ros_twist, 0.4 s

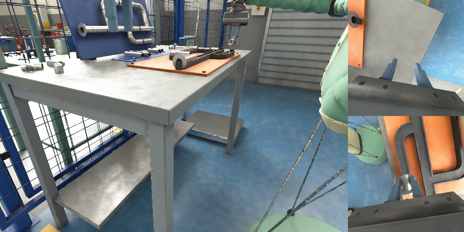R 572 -389 880, -5 29 -95, 99 17 0, 24. L 583 253 941, 0 0 -100, -26 97 0, 46. Camera 182 568 943, 55 -72 -43, -79 -61 1

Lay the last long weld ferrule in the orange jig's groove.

right_twist: {linear: {x: -0.001, y: 0.000, z: -0.018}, angular: {x: 0.00, y: 0.00, z: 0.00}}
right_gripper: {position: 0.000}
left_twist: {linear: {x: -0.001, y: 0.001, z: 0.000}, angular: {x: 0.00, y: 0.00, z: 0.00}}
left_gripper: {position: 0.046}
